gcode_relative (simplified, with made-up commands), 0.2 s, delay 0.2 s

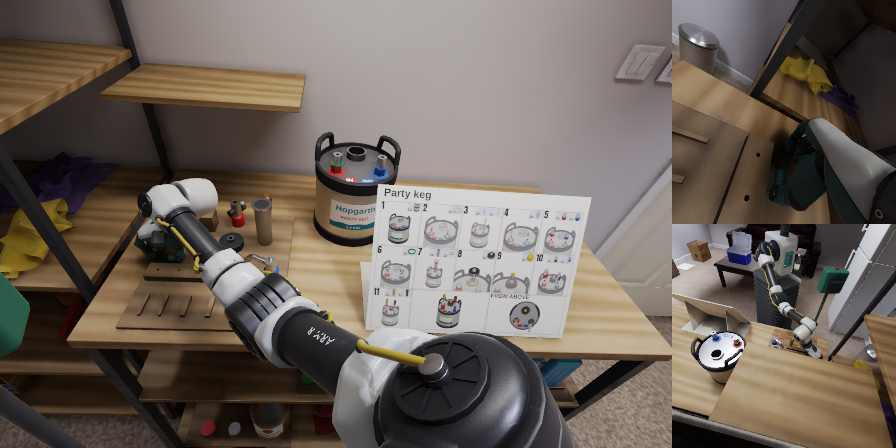R 683 -313 11, 3 1 -100, 92 38 3, 17, tips 17 25 106, 17 70 108, 6 44 75, -10 40 66, -21 39 60. Base. Head -56 38. Camera 84 -75 609, 38 -65 -65, -83 -56 7

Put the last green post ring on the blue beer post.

G91 G1 X0.1 Y0.3 Z-0.5 A0.0 B0.0 C0.0 S16.9
